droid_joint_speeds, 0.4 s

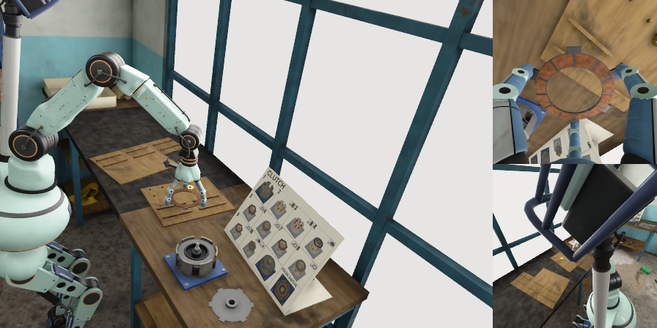R joints 37 28 94 8 51 -45, 405 -309 106, 0 1 -100, 100 6 0, 133, tips 0 -75 147, 64 36 147, -64 37 148. Torso joints 240. Base. Camera -185 -1339 922, 56 68 -48, 81 -57 15

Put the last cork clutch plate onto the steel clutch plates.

[0.39, 0.22, -0.41, 0.01, 0.23, -0.32, 0.17, 0.000, 0.000, 0.000, 0.001, 0.003, 0.000, -0.004, -0.001, 0.000, 0.000, 0.000, 0.000, 0.000]
